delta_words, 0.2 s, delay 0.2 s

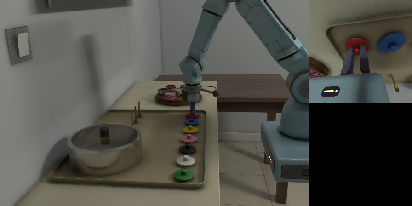R 133 431 1206, -1 100 0, -7 0 -100, 15. Base. Camera 457, -2 30 95, 100 5 0

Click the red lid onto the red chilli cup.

R up 10 close 15 B500500500
